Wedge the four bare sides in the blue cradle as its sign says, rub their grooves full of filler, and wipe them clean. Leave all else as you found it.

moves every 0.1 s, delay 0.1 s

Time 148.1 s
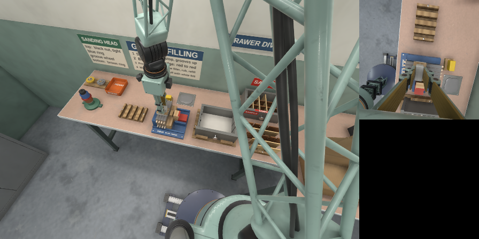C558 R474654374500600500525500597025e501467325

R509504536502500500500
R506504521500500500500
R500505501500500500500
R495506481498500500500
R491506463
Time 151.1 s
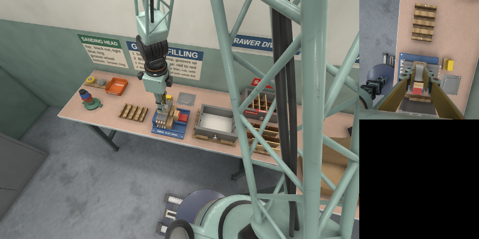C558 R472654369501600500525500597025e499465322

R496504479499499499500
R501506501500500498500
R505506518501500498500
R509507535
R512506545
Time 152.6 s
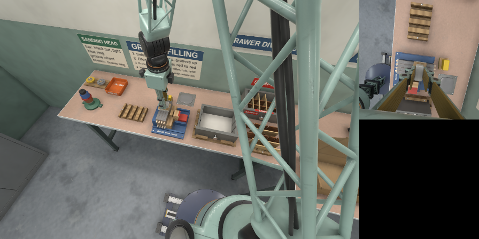C558 R474654374501600500524500597025e500467324

R492504464499500499500
R496504479500500499500
R501506500500500498500
R505506518501500498500
R509507536
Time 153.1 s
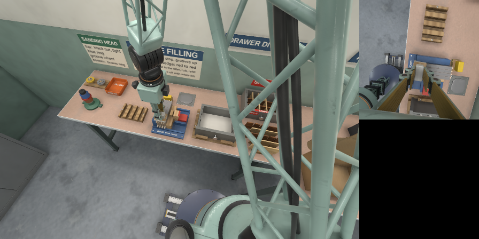C558 R470654361502600500524499597025e497464318

R512506546
R513505548502500499500
R513504545502500499500
R510504535501500500500
R506504520500500500500
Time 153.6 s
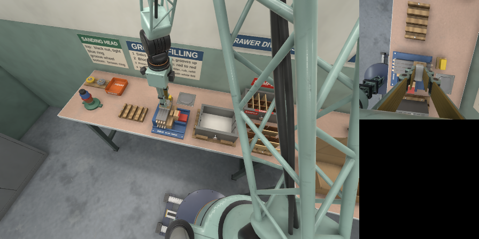C558 R476654384501600499524500597025e503469329

R500506500499500499500
R494506481498500499500
R490507463
R489506453
R489505451
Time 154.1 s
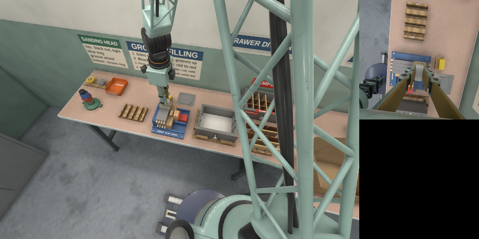C558 R474654377501600500524500597025e500467324

R490504453498500499500
R492504463499500499500
R495504477499500499500
R498504490499500499500
hold
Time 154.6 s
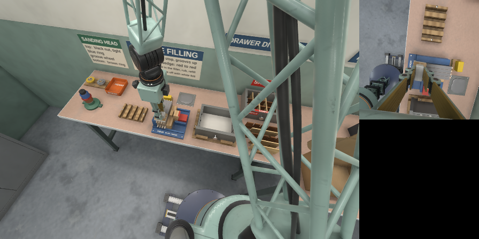C558 R470654359501600501525499597025e496463316

R500504498
hold
R500503498
R500495500500499501500
R499487505500498502500
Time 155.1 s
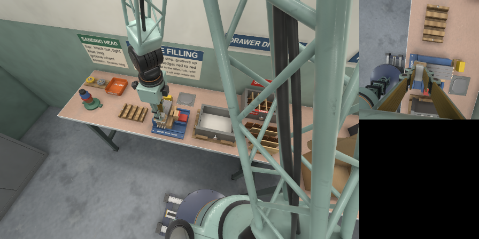C558 R470654358501600500525499597025e496463316

R495487523500493501500
R489495541500489500500
R486501550499488500500
R486500550500487500500
R486499550502486501500
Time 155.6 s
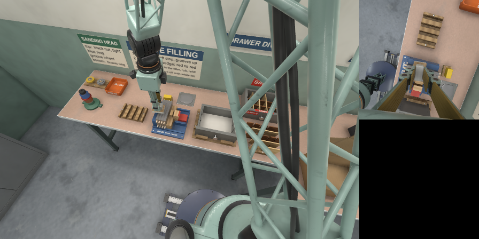C558 R465650376500600498508502600025e497468323

R486499551503487501500
R487499551503487501500
R486502549503487501500
R487512546503487501500
R489524540502489501500
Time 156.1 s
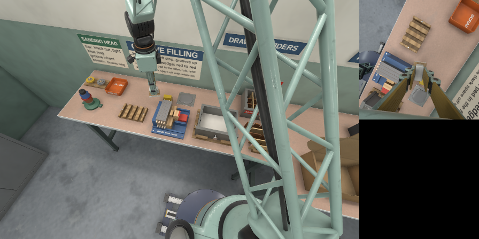C558 R458650400500600498485502599025e495476334

R493538525502494501500
R497546511503498501500
R499546503
R500539500
R500526499
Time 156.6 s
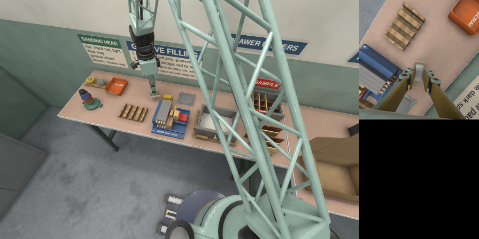C558 R455670413500600499474501597025e490493348

R500515499
R500505499
hold
hold
R500501500500500500515
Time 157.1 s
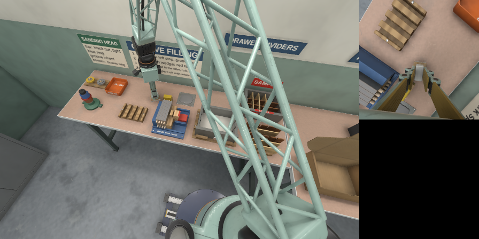C558 R455677412500600500474500597025e488497351

hold
hold
hold
hold
hold
R500494500
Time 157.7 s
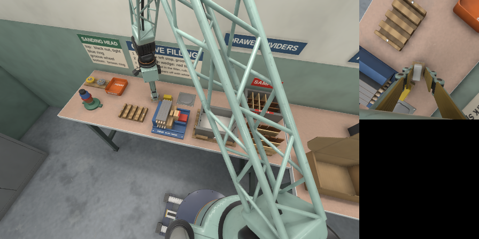C558 R455677412500600500474500597040e488497351

R500482500
R502467498
R504456495
R510454488499500500497
R518458479
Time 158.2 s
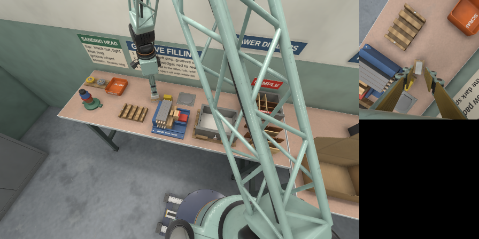C558 R457659410499600501474499597040e493484342

R526470470499500499493
R531483463
R533495460499500499496
R535501459
R535504459498500499495
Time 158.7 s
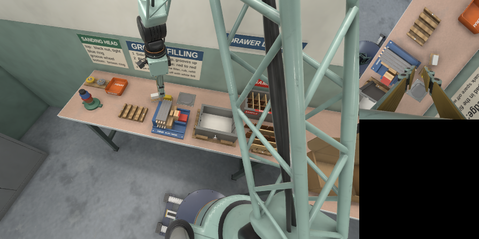C558 R472650393499600502474498597029e502471330

R534505459
R534507459498500499497
R533509461
R526516470
R514521483
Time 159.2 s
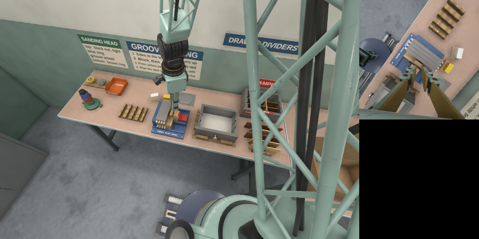C558 R491655370498600502474498597021e511463324

R505521494
R501514499
R500508500
R499507501
R500510501
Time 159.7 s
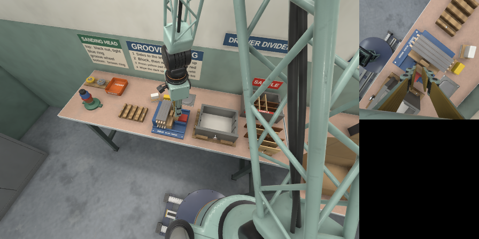C558 R492661368500600500474500597021e509467329

R500513500
R500516500
R500518500
R500519500
hold
hold
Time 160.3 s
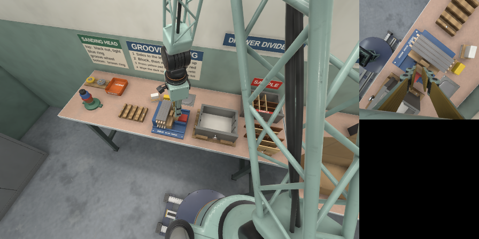C558 R492662369500600500474500597021e508468330

hold
R500509500500500500509
R500498500
R500481500
R500464499500500500511
R500457497
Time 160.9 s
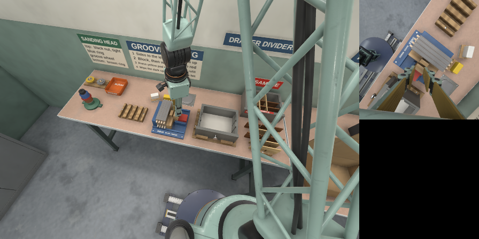C558 R492654368500600500474500597032e511462323

R499460495500500500522
R497466491
R496473489500500500529
R497484492499500500500
R499494496
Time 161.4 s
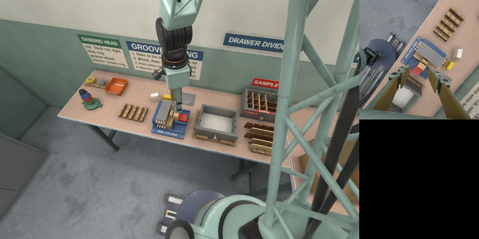C558 R491638364500600501474499597070e516453309

hold
R500500500
hold
hold
hold
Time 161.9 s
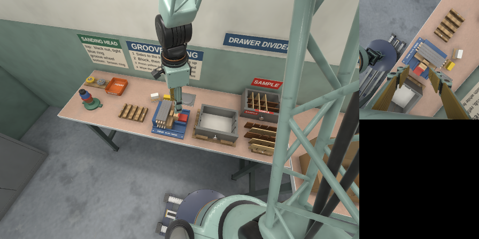C558 R491637363500600500474500597070e516452307

hold
hold
hold
hold
hold
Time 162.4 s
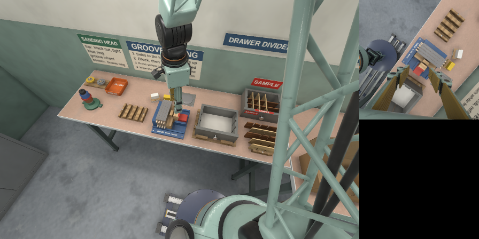C558 R491637363500600500474500597070e516452307

hold
hold
hold
hold
hold
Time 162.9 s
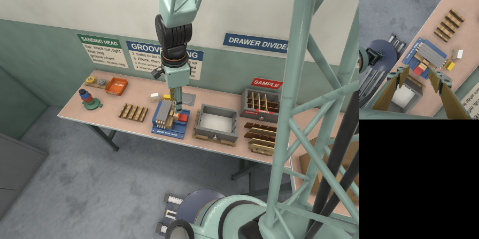C558 R491637363500600500474500597070e516452307

done
